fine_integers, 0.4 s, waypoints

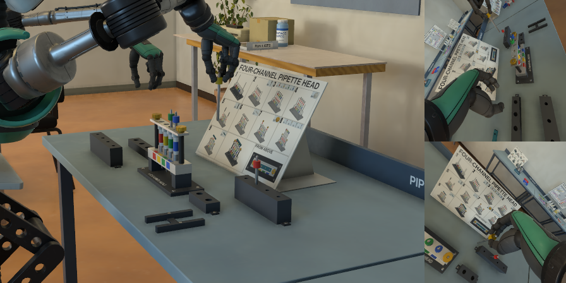R 544 -130 288, 1 0 -100, 99 16 1, 9, tips 15 34 124, 24 57 126, 6 59 126, -10 41 61, -22 40 55. L 489 220 221, 0 0 -100, -49 87 0, 37, tips 15 -21 124, 24 -73 125, 6 -73 125, -10 -40 66, -21 -39 60. Base. Camera -206 -1621 548, 43 87 -24, 90 -44 0
54387,-12966,28761,20305,23871,92,946,1523,3361,12428,2432,5697,12555,588,5918,12559,-1033,4078,6116,-2155,4016,5525,48918,21968,22051,7936,-30394,-34,3706,1537,-2077,12444,2368,-7302,12513,638,-7264,12518,-991,-4003,6623,-2150,-3868,5999,0,0,0

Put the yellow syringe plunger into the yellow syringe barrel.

51555,-3797,31595,19562,24516,86,0,1586,3900,12279,2370,5438,12477,583,5608,12444,-1049,4081,6107,-2111,4024,5516,48904,21979,22032,7936,-30391,-21,3676,1569,-2097,12465,2365,-7309,12511,553,-7227,12532,-995,-4022,6563,-2126,-3863,6006,-5,-6,-3
